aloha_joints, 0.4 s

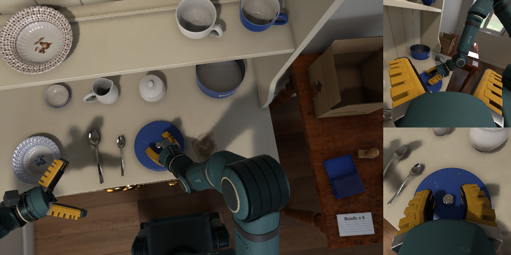R joints -11 53 -5 127 164 44 -18, 528 3 54, 63 48 -61, 60 -80 0, 45. L joints 31 14 2 131 68 76 33, 422 183 312, 29 -95 -7, -95 -30 6, 87. Torso joints 183. Camera 388 -79 1028, 18 -3 -98, -14 -99 0
[0.538, 0.243, 0.037, 2.289, 1.190, 1.332, 0.575, 1.00, -0.199, 0.933, -0.086, 2.225, 2.859, 0.771, -0.321, 0.52, 0.183]

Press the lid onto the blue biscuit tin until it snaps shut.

[0.538, 0.245, 0.037, 2.287, 1.190, 1.332, 0.575, 1.00, -0.193, 0.998, -0.088, 2.173, 2.858, 0.786, -0.321, 0.50, 0.183]
